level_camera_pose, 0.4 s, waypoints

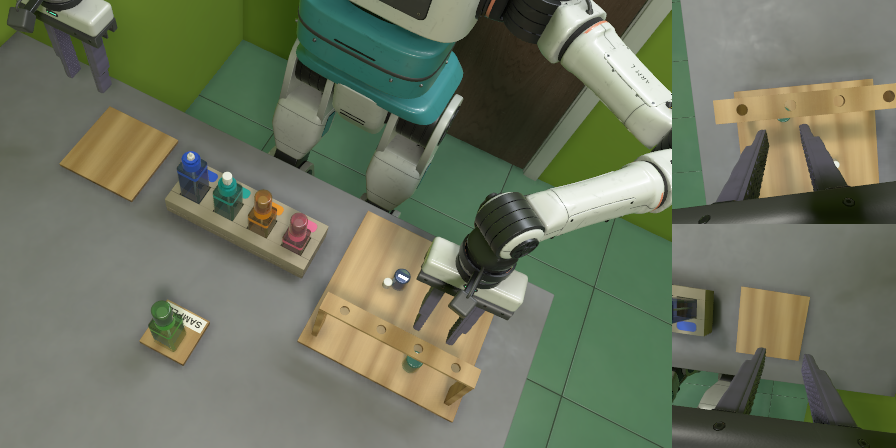R -290 820 666, 0 100 0, -90 0 44, 47. L 261 863 289, -7 99 -15, -92 0 39, 41. Base. Camera 1008, 11 88 46, 99 -13 0
R427705416500600500410500544047 L565716322493599485408500539041 B500500500

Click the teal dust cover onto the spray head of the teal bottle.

R427705416500600500410500543047 L564733319493599484408500539041
